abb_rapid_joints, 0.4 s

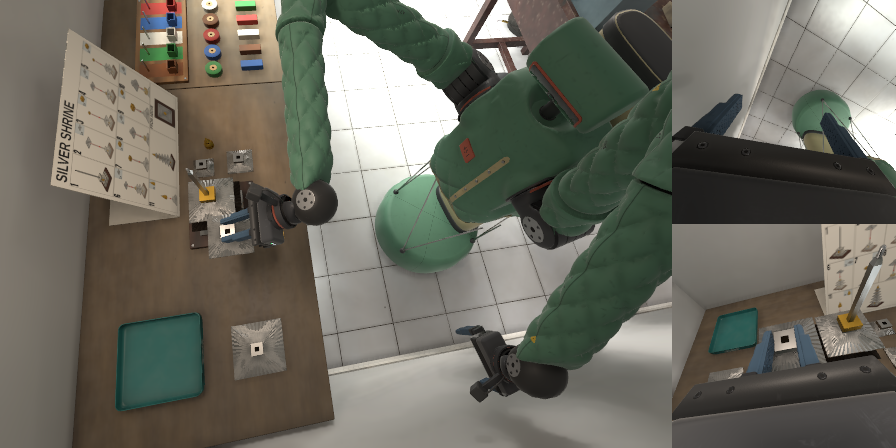R joints 122 24 -109 105 -127 82 99, 865 -5 243, 86 -20 -47, -22 -98 0, 29. L joints 167 -11 141 137 26 43 123, 440 456 130, 0 0 -100, 0 -100 0, 110. Torso joints 380. Base. Camera 772 230 880, -19 -25 -95, -92 38 9
T_ROB_R: MoveAbsJ [121.6,23.8,-108.5,105.3,-126.7,82.0,98.7], vmax, fine, tool0;
T_ROB_R: g_MoveTo 28.9;
T_ROB_L: MoveAbsJ [167.0,-11.4,140.5,136.8,25.7,42.8,122.9], vmax, fine, tool0;
T_ROB_L: g_MoveTo 110.0;
Set_torso [379.9];
Set_base [0.0,0.0,0.0];

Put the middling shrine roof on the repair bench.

T_ROB_R: MoveAbsJ [117.5,19.8,-110.6,109.6,-130.8,85.7,107.7], vmax, fine, tool0;
T_ROB_R: g_MoveTo 0.0;
T_ROB_L: MoveAbsJ [167.1,-11.5,140.4,136.7,25.6,43.0,122.9], vmax, fine, tool0;
Set_torso [378.1];
